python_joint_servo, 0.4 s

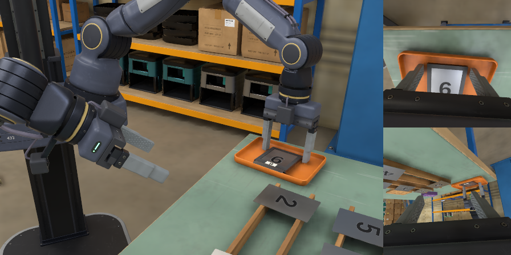R joints -2 75 50 49 -21 52 -62, 631 165 130, 5 80 -60, -100 6 0, 88. L joints 38 44 10 65 -22 62 -82, 518 508 18, 5 -7 -100, 85 52 1, 87. Torso joints 502. Camera 1144 28 437, -84 33 -43, 37 93 0
right.servo_j([-0.028, 1.307, 0.875, 0.859, -0.367, 0.907, -1.089])
right.gripper.move(0.088)
left.servo_j([0.666, 0.767, 0.176, 1.129, -0.383, 1.087, -1.433])
left.gripper.move(0.087)
torso.move(0.502)

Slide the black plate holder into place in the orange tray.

left.servo_j([0.666, 0.769, 0.177, 1.123, -0.382, 1.092, -1.433])
left.gripper.move(0.047)
